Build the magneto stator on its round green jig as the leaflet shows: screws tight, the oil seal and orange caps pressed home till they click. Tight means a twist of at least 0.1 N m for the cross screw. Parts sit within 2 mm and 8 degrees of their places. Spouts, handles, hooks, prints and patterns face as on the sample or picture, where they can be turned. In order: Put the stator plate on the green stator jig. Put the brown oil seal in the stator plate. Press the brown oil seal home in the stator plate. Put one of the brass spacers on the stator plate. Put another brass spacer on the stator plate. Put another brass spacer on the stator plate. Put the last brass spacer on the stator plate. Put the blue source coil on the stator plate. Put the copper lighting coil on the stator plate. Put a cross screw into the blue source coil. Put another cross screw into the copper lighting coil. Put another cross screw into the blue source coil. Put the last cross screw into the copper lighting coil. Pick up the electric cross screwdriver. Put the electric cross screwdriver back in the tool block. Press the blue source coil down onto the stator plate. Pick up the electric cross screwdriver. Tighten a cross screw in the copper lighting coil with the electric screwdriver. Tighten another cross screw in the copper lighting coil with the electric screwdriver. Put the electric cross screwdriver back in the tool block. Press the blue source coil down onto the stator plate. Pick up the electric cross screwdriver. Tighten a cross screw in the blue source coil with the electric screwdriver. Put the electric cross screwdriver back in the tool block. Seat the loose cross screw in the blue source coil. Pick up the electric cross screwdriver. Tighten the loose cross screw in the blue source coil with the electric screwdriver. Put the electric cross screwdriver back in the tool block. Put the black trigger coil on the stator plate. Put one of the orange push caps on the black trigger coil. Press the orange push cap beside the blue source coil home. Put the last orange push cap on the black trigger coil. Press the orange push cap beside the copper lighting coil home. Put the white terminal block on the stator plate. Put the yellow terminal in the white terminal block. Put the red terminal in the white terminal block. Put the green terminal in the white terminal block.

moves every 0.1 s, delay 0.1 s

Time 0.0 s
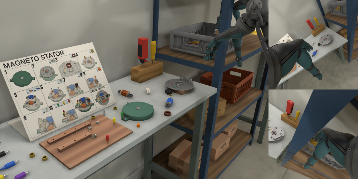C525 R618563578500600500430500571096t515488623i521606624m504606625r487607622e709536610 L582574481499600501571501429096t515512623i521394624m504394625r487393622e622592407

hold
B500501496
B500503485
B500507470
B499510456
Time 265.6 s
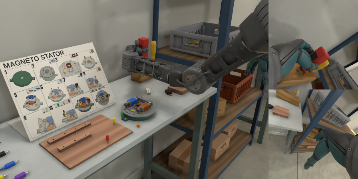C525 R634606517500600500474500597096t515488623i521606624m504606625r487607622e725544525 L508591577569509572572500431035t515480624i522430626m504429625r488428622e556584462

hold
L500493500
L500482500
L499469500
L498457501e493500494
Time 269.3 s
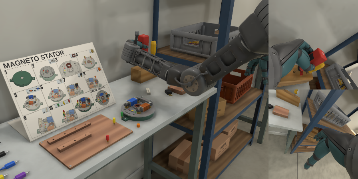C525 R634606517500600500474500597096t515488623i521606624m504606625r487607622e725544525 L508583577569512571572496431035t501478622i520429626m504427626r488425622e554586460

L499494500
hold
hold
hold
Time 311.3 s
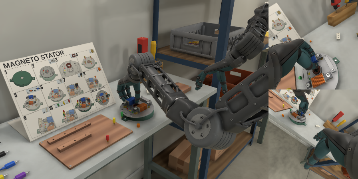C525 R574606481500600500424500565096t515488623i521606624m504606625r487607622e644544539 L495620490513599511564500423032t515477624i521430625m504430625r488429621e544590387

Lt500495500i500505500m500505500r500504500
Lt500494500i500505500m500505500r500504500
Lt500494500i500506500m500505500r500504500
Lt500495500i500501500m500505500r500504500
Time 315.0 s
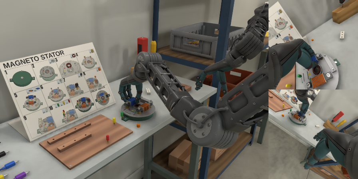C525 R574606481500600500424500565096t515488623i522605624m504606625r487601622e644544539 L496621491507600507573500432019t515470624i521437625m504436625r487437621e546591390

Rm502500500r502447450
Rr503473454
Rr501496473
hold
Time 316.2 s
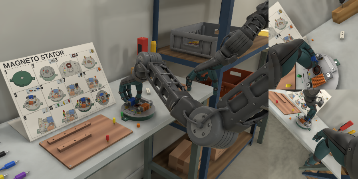C525 R563606485501600500409501540083t515499625i523596626m506598625r490540566e647539541 L496621491507600507573500432019t515470624i521437625m504436625r488437621e546591390

R476500509499482501500
R476500509500482501500
R475499509500481500500
R476500509500481500500
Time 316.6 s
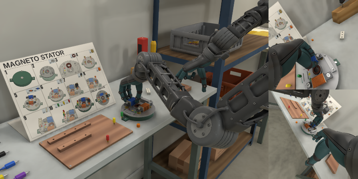C525 R552606489500600500401500514086t515496625i524597625m506598625r490540566e646536541 L496621491507600507573500432019t515470624i521437625m504436625r488437621e546590390

R476500510500481500500
R477500509500481500500
R476500509500481500500
R476501510500481501500
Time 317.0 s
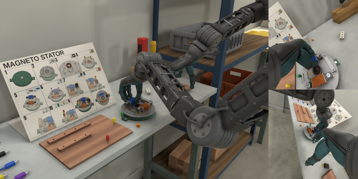C525 R542606493501600500401501486086t515496625i524597625m506598625r490540566e641533539 L496621491507600507573500432019t515470624i521437625m504436625r488437621e546590390

R475501510500481501500
R474504509500481501500
R471508509500481500500
R472512508500483500500
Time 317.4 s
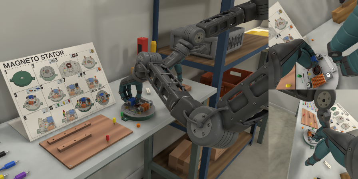C525 R531607498500600500409500459086t515496625i524597625m506598625r490540566e633536535 L496621491507600507573500432019t515470624i521437625m504436625r488437621e546590390

R474514506500486500500
R478516504500489501500
R482515503500492501500
R488512502501495500500 Lt500482495m500504499r500505498
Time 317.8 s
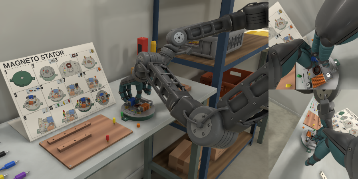C525 R520613500500600499418500442086t515496625i524597625m506598625r490540566e624545526 L496621491507600507573500432019t515470624i521437625m504436625r488437621e546590390

hold
hold
R500500501
hold
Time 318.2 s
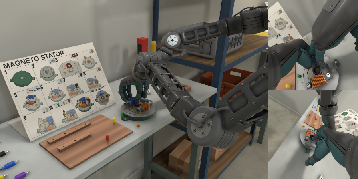C525 R518615501500600500420500440086t515496625i524597625m506598625r490540566e622546524 L496621491507600507573500432019t515471624i520437625m504436625r488437621e546590390

hold
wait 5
R501500499
hold
R501500499
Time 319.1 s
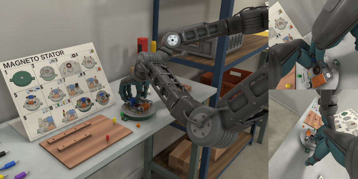C525 R518615501500600500420501440086t515496625i524597625m506598625r490540566e622546525 L496621491507600507573500431019t515471624i520437625m504436625r488437621e546590390

hold
hold
R499505499
R497510499e496503495
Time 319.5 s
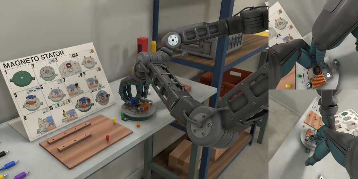C525 R518616501500600500420501440086t515496625i524597625m506598625r490540566e622547524 L496621491507600507573500432019t515471624i520437625m504436625r488437621e546590390

R497513498e495505494
R497513499e496506494
R498512500e499506495
R499510500e498505496
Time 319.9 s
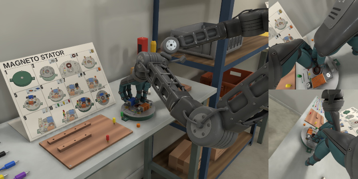C525 R517621500500600500420501440086t515496625i524597625m506598625r490540566e620549522 L496621491507600507573500431019t515470624i520437625m504436625r488437621e546591390

R500507500
R500506500
R500505500
R500507500
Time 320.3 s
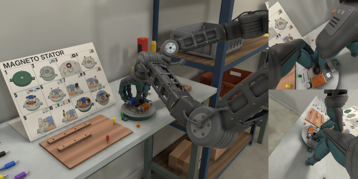C525 R517623500500600500420500440086t515496625i524597625m507597625r490540566e620550521 L496621491507600507573500431019t515471624i520437625m504436625r488437621e546591390

R501508500500500500500
R501510499
Rm499502501
hold
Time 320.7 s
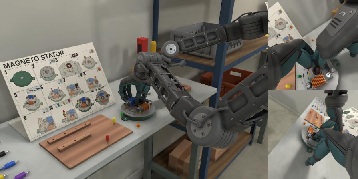C525 R516624500497600499420497440085t515496625i524597625m507595624r490540566e621551521 L496621492507600507573500432019t515471624i520437625m504436625r488437621e546591390

Rm498504502
hold
Rm498505502
hold
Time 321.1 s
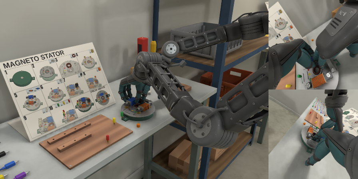C525 R516624500497600499420497440085t515496625i524597625m507594625r490540566e621552521 L496621492507600507573500431019t515471624i520437625m504436625r488437621e546591390

Rm498506502
Rm497507501
Rm497508501
hold
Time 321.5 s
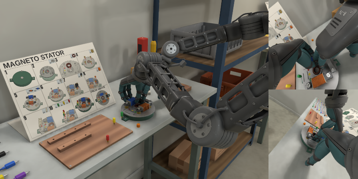C525 R516624500497600499421497439085t515496625i524597625m507595625r490540566e621552521 L496621492507600507573500431019t514471624i520437625m504436625r488437621e546591390

Rm497509501
R502509500 Lt501478492i500513495m500505498r501505498
R503511500m497509501 Lt503464484i500521491m500510496r501507497
R503513500m497510501 Lt505459479i499524489m501511495r501508497
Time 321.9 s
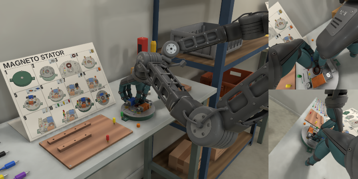C525 R517624500497600499421497439085t515496625i524597625m507595625r490540566e621552521 L496621492507600507573500432018t515470624i521437625m504437625r488437621e546591390

R503514500 Lt505458479i499525489m501512495
R503516500
Rm496510502 L500499499500499500500i504526489
Rm496510502 L500498499
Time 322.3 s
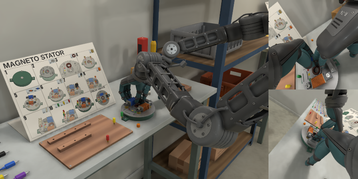C525 R517624500495600498421495439086t515496625i524597625m507596624r490540566e622552522 L496621492507600507573500432018t514470624i517438625m504437625r488437621e546591390

L500497499
Rm496511502 L501496500i497524490
L502495500
Rm495512502 L502494500
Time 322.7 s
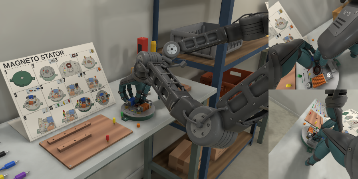C525 R517624500495600498421495439086t515496625i524597625m507596625r490540566e622553522 L496621491507600507573500432015t514470624i530443624m504437625r488437621e546591390

Lt505458478i490517492m500513495r500509496
hold
Lt506458478i491519491
Lt510459479i495521490m502514494r501509496
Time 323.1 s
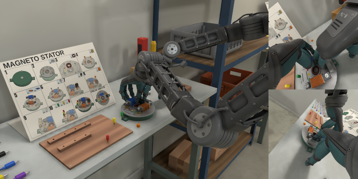C525 R517624501495600498421495439087t515496625i524597625m507599625r490540566e622553522 L497620493507599507573500431016t509469624i523440625m503436626r487436621e547591390

hold
Lt515459479r501508497
Rm495508502
hold
Rm495507502
Lt516459478
hold
Rm495507501
hold
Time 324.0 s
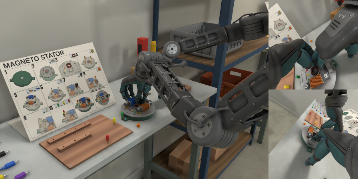C525 R517624500495600498421494439087t515496625i524597625m506599625r490540566e622553522 L498620493507599508572500431016t508469624i522440625m504436626r487436620e547591390

Rm495506501 L494495495499498501500
L495494495497498503500t517459478m500515493r501507497
L495494496495498505500
L495493496495498505500
R501515498m496505502 L495493496496498503500t517459478m502514493
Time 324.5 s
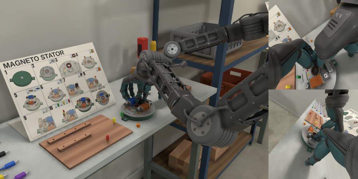C525 R517624501495600498421494439087t515496625i524597625m506599625r490540566e622553522 L498620493503600503572500430016t509469624i522440625m502436626r487436620e546590391

Rm496504502 L494494495500498500500
L493494494505498496500
R501515498503501494500m496503502 L493494493507497493500
R501515498 L493495493506497494500t517459478r500506498
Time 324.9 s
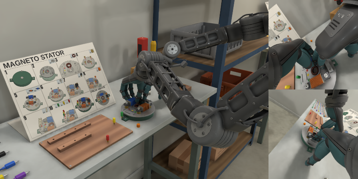C525 R517624500495600497421494439087t515496625i524597625m506599625r490540566e622553522 L498620493509599509572500430016t510469624i522440625m503436626r487436620e547591389

Rm496503502 L494495495501498500500
Rm496503501 L495494496496498505500
Rm496502501 L495494496495497504500
hold
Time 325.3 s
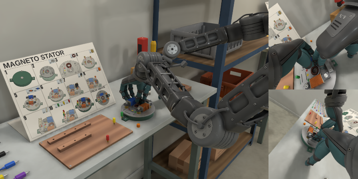C525 R517624500495600497421494440087t515496625i524597625m506599625r490540566e622553522 L498620493508599508572500430016t510468624i522440625m503436626r487436620e546591390

L494494495
Rm496501502 L494494495500498501500t518459478r501505498
hold
Rm497500502
hold
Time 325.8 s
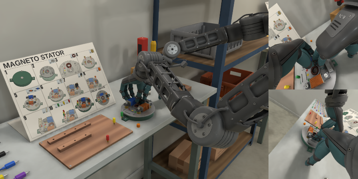C525 R517624500495600497421494440087t515496625i524597625m506599625r490540566e622553522 L498620493508599508572500430016t510468624i522440625m503436626r487436620e546591390

L493494496496497498500
Rm497499502 L492494496494497496500
L492495497493498495500
L492495497493498494500t519459478r500504499
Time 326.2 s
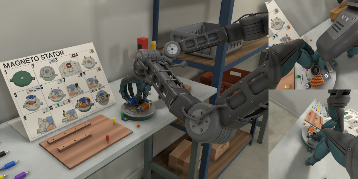C525 R517624501495600497420494440087t515496625i524597625m506599625r490540566e622553522 L498620493513599502571492430016t510469624i522440625m503436625r487436620e545589393

Rm497498503 L492495496494497496500
hold
Rm497498502
Rm497498502
hold
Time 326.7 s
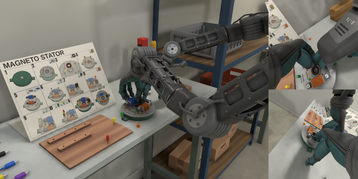C525 R517624501495600497420494440087t515496625i524597625m506598626r490540566e622553522 L498620493517599499571487431016t512469624i522440624m503436625r487437620e544587396

hold
Rm498498502 L495495494504497506500t518458477r500503500
Rm498498501 L496495493509497511500
Rm498498501 L497495492511498514500
L498495492511498513500
